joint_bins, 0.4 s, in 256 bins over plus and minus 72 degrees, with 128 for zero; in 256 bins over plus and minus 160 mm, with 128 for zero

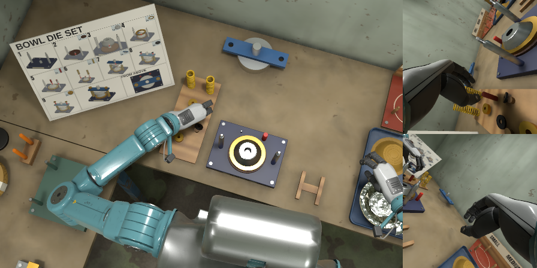R joints 110 99 -122 139 42 -13 34, 411 -256 193, 40 31 -86, 71 48 51, 19, tips 15 30 125, 23 64 125, 6 64 125. L joints 2 52 -10 131 41 -44 -11, 456 239 107, 47 0 -88, -62 71 -33, 30, tips 15 -24 125, 24 -69 125, 7 -69 125. Torso joints 294. Base. Camera 18 75 1489, 26 9 -96, 30 -95 -1

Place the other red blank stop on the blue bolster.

128 128 128 128 128 128 128 52 128 128 128 128 128 128 128 128 128 167 125 106 104 158 94 129 79 128 128 128 128 128 128 128 128 128 128 128 128 128
